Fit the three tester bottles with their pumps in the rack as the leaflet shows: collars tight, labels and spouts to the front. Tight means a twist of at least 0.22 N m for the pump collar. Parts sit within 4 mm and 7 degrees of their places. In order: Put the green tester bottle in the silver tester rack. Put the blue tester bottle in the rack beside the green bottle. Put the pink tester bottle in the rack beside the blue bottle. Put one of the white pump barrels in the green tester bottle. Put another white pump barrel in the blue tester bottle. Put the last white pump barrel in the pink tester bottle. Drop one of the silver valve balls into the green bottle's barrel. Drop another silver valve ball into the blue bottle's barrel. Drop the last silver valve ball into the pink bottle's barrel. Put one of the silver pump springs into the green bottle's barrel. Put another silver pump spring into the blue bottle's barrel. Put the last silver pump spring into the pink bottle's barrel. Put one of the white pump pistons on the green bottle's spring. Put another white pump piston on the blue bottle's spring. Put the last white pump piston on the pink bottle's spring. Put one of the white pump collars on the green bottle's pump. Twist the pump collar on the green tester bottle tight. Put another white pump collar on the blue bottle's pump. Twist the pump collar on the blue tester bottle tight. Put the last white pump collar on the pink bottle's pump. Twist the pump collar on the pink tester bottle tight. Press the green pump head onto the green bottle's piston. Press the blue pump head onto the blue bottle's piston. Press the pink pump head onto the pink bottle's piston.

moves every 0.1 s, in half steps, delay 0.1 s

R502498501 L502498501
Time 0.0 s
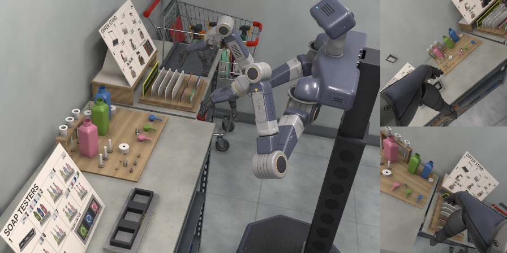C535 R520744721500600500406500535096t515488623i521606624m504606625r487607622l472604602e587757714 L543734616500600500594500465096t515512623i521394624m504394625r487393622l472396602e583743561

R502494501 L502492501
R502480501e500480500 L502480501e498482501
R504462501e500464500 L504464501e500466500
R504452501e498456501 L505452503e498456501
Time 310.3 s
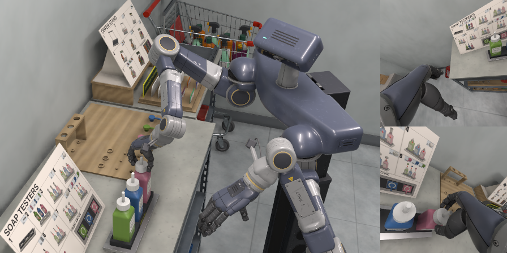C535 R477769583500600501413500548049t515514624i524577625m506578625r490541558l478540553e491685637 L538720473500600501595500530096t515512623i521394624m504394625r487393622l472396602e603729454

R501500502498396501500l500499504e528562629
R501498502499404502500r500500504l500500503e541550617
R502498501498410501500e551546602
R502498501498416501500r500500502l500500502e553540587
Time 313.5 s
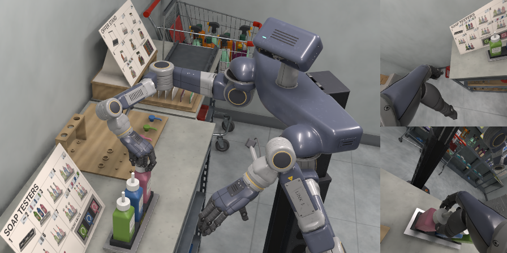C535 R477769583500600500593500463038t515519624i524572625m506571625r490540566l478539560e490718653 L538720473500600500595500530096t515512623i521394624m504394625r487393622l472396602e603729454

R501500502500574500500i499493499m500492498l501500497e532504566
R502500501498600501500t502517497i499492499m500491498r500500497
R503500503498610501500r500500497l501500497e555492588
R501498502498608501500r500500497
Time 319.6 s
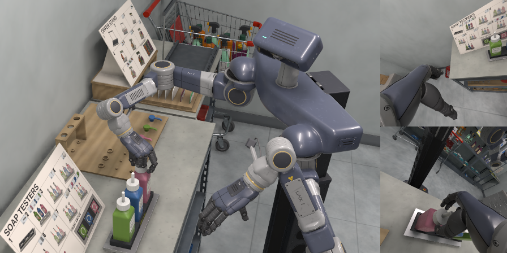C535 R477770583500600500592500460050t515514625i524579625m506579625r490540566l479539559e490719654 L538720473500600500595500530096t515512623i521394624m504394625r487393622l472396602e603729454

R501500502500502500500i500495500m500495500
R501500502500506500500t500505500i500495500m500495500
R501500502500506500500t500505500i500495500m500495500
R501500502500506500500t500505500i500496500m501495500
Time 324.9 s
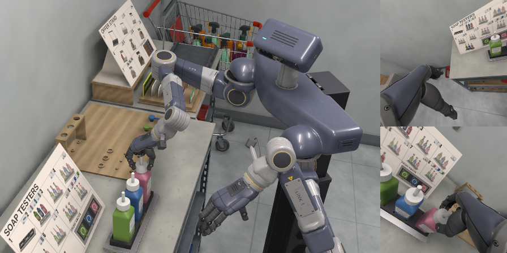C535 R476770583500600500402500517036t514520624i524570625m507572625r490540565l479539559e491710655 L538720473500600500595500530096t515512623i521394624m504394625r487393622l472396602e603730454

R501498504501522502500t504515497i499494499m499492498r500500497e491498476
R501500504500514500500t505517496i499493498m499490497r500500497l501501498
Rt507517496i499493498l500500498
R503498503r500500497l500500498
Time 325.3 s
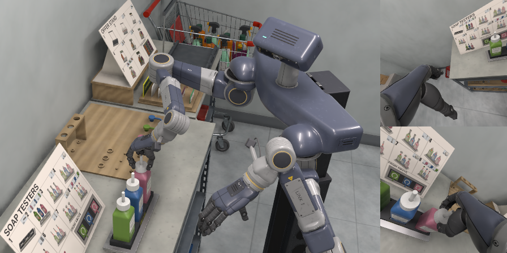C535 R476770583499600500405499532035t511522624i524570625m506572626r490540561l479539556e489710651 L538720473500600500595500530096t515512623i521394624m504394625r487393622l472396602e603729454

Rl500500498
hold
R501498502500506500500t508517497r500501498l500501498
R501498502500514500500e495490485
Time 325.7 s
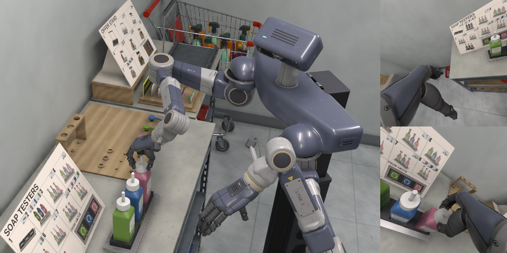C535 R476770583499600500405500532034t512522624i524570625m506572625r490540559l479540553e489710651 L538720473500600500595500530096t515512623i521394624m504394625r487393622l472396602e603729454

R503498503500518500500e495482483
R503498503500516500500t509517497r499501499l500501499e496486480
R501498502500512500500
Rt510517496i498493498r499501499l500501499
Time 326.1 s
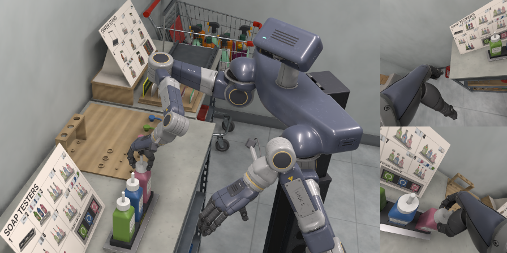C535 R476770583500600500409500541034t511522624i525570625m506572625r490541557l478541552e488708647 L538720473500600500595500530096t515512623i521394624m504394625r487393622l472396602e603729454

hold
Rt511518496m499490497r500502499
hold
R501498504500498500500t506509499i499496500m500495499r500501500
R501498504500488500500t499500500i500499500m501500500r500499500e505488509
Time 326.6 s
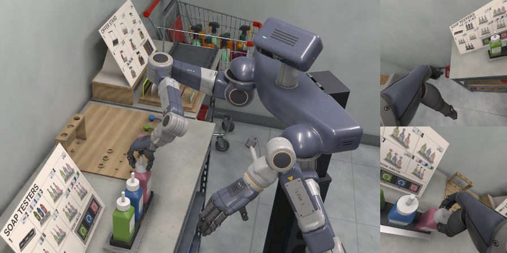C535 R476770583500600500410500543034t512522624i525570625m506572625r490543556l478542551e488708647 L538720473500600500595500530096t515512623i521394624m504394625r487393622l472396602e603729454

R501500504500484500500t500498500i500501500m500501500
R503500503500486500500t500498500i500503500m500503500r500499500
R502498501500490500500t500497500i500504500m500504500
Rt501493500i500508500m500508500r500499502l500499501
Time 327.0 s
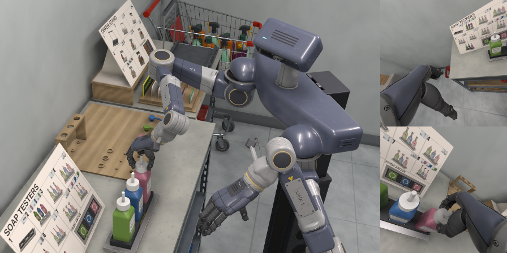C535 R476770583500600500406500533039t511519624i525571625m506574626r490542556l478542551e489706650 L538720473500600500595500530096t515512623i521394624m504394625r487393622l472396602e603729454

R501500502t502493500i499508500r500499503l500499503
Rt503495500i499506500r500499507l501498506
hold
Rr500499504
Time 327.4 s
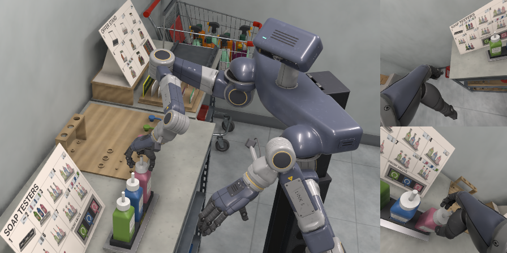C535 R476770583500600501405500531054t513512624i524580625m506581626r490541560l478540554e489706650 L538720473500600500595500530096t515512623i521394624m504394625r487393622l472396602e603729454

Rt501500500r500500502l500500502
R502480501t501501500m500499500r500500502l500500502
R502448501r500500502
R503430503t500501500r500500502l500500501e507462510
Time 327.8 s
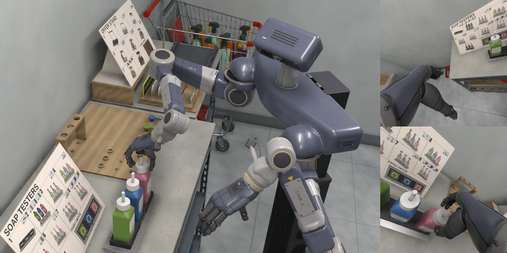C535 R476768583500600500405500531054t515512624i524581625m506582626r490540564l478539558e489705650 L538720473500600500595500530096t515512623i521394624m504394625r487393622l472396602e603730454

R503430503l500500501e511450507
R496442514500496500500e516456520
R487462535500494500500e522484548
R476484566500488500500e535520583
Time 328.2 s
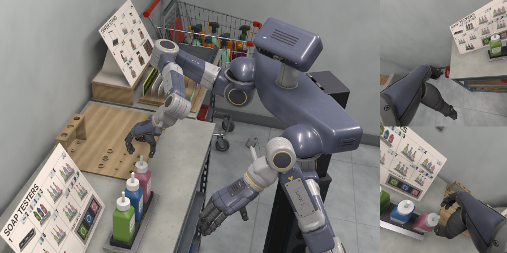C535 R476754584500600501405499530053t515513624i524581625m506581626r490540566l478539559e492696653 L538720473500600500595500530096t515512623i521394624m504394625r487393622l472396602e603729454

R466502596498482501500e560540618
R463514615498478501500e587546633
R465522621500472500500e606556625
R471526621500468500500e625556611
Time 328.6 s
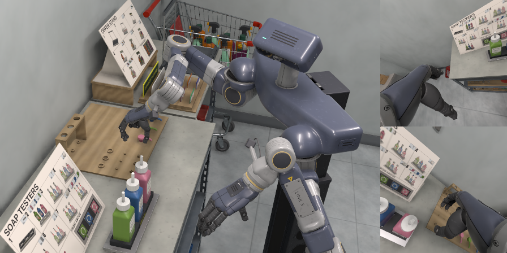C535 R469754603500600500402500518053t515513624i524581625m506581626r490540566l478539559e505702677 L538720473500600500595500530096t515512623i521394624m504394625r487393622l472396602e603730454

R477532619501466502500e635548591
R483536620501464502500e637544568
R490536620500464500500e629538547
R496540622500464500500
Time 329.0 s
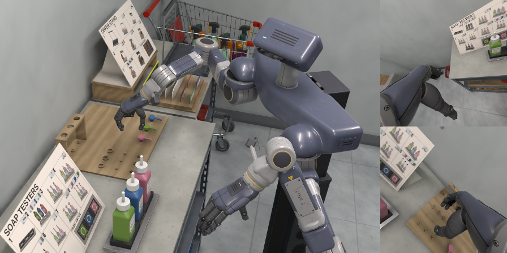C535 R463761629500600500400500492053t515513624i524581625m506581626r490540566l478539559e534713697 L538720473500600500595500530096t515512623i521394624m504394625r487393622l472396602e603729454

R502542620501462502500
R510542618501462502500
R516544616502462501500
R521548615502464501500e546542493
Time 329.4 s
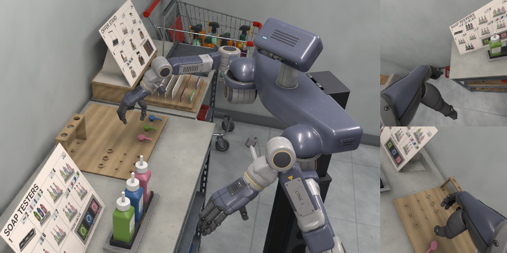C535 R463770656500600499406500465053t515513624i524581625m506581626r490540566l478539559e556723701 L538720473500600500595500530096t515512623i521394624m504394625r487393622l472396602e603729454

R525550614502466499500e531540491
R528552609502470499500e515568481
R529554600501474502500e503582474
R529556583500478500500e496554480
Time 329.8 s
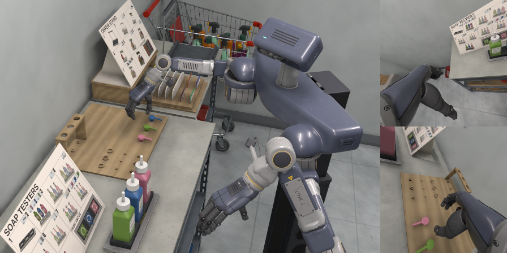C535 R468781681500600500418500443053t515513624i524581625m506581626r490540566l478539559e564736699 L538720473500600500595500530096t515512623i521394624m504394625r487393622l472396602e603729454

R525552564502484499500
R516544541504490499500
R508536519
R504524505502498499500
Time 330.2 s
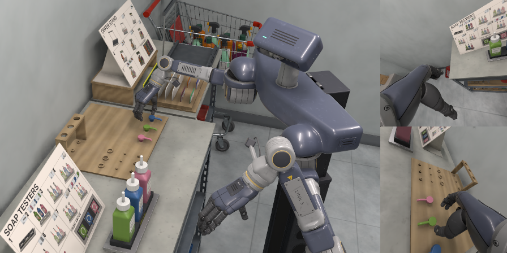C535 R473793696500600499426499433053t515513624i524581625m506581626r490540566l478539559e563744695 L538720473500600500595500530096t515512623i521394624m504394625r487393622l472396602e603729454

R502510501
hold
hold
hold
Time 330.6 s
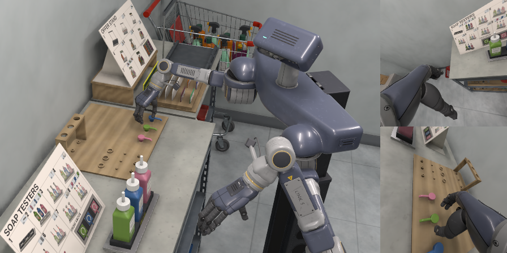C535 R473796696500600500427500432053t515513624i524581625m506581626r490540566l478539559e563745695 L538720473500600500595500530096t515512623i521394624m504394625r487393622l472396602e603729454

hold
R502498499
R501498498
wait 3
R502524499t500505500i500495500m500494500
